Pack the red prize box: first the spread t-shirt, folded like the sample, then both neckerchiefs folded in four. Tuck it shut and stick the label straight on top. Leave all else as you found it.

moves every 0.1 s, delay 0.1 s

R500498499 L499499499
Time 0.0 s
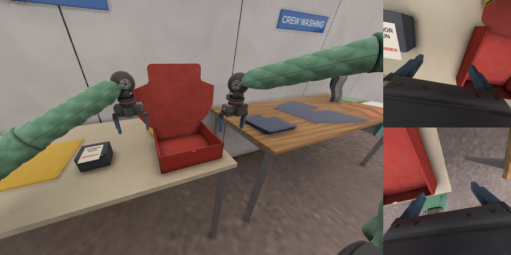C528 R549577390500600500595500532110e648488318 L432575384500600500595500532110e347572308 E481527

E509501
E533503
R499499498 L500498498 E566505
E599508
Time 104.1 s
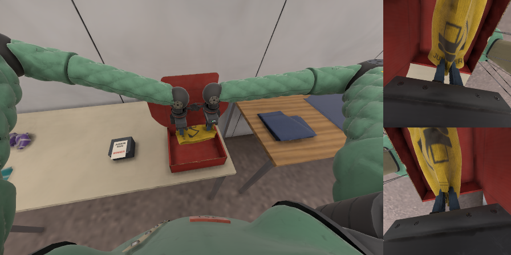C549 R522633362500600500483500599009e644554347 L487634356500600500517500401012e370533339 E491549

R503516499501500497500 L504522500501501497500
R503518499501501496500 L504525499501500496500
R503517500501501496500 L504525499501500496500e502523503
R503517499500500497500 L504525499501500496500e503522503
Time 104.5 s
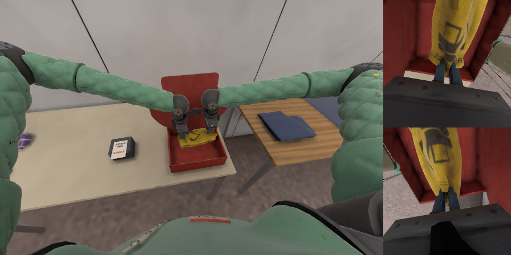C549 R523640362504600501484500599009e643557348 L488643356504600501516500401012e370540340 E491549

R503518499500500497500 L504525499501500496500e501522502
R503518499501500496500e490507507 L504525499500500496500e501524502
R503517499501500496500 L504524500500500497500e501523502
R502512500501500497500 L502518500501500497500
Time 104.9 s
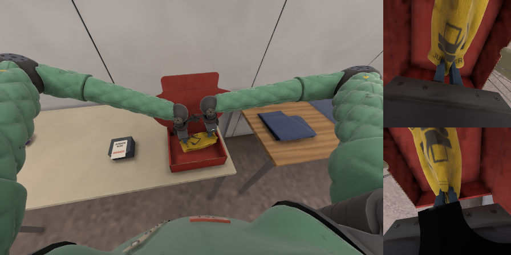C549 R525648362510600501483500599009e640560349 L491655356510600501517500401012e371549341 E491549

R501509499 L501513499
R500504498 L500507498
R499502498 L499503498
R498502499 L498502499
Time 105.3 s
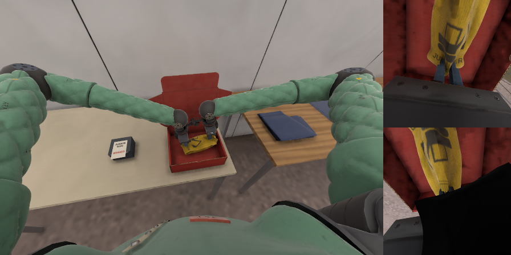C549 R526653362512599502483500599009e639561350 L492661356513599502517500401012e371554341 E491549

R497503499 L497504499
R497504498 L497506498
R496505499 L497506498
R496506499 L496506498
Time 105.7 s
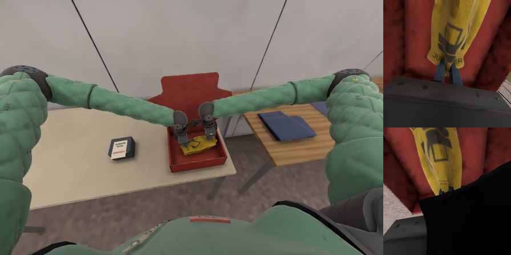C549 R525655362512599502483500599009e638563351 L491664356512599502517500401012e371556341 E491549

R497506498 L496506498
R497506498 L497506498
R497506498 L497506498
R497505498 L496506498e500504500
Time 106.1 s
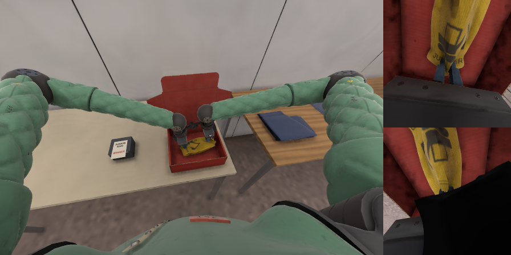C549 R524658362512599502483500599009e637565352 L490666356513599502517500401012e370558340 E491549

R496505498 L496506499e500504500
R496506499 L497506499e500506500
R497506499 L497506498e500506500
R497505498 L497506498e499504500
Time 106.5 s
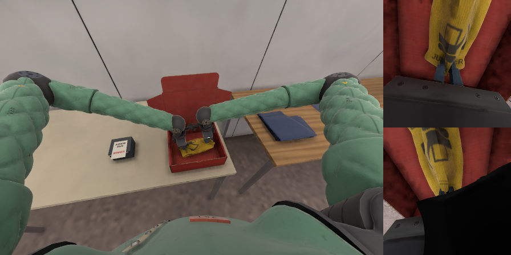C549 R523662362512599502483500599009e635567353 L489670356513599502517500401012e370559340 E491549

R498504498 L497505498
R498503499 L497503498
R498502499 L498501499
hold
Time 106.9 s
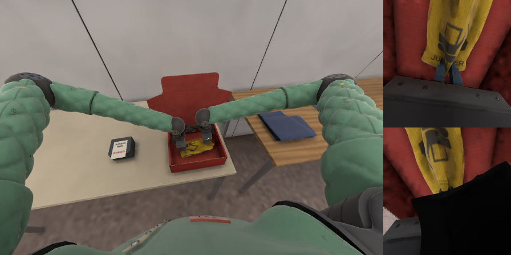C549 R522664362512599502483500599009e634568353 L488673355512599502517500401012e370560340 E491549

L499500499
hold
hold
R498498498 L498501499500501502500
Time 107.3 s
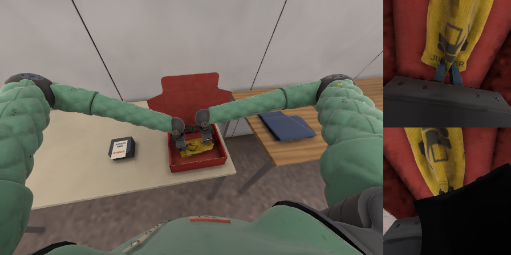C549 R522665362512599502483500599009e634569353 L487673355512599502517500401012e369561340 E491549

R497499498 L497504498499501504500
R496499498500500501500 L497505498499500506500
R496499498 L496505498499500506500
R496499498499500501500 L496505498499500506500
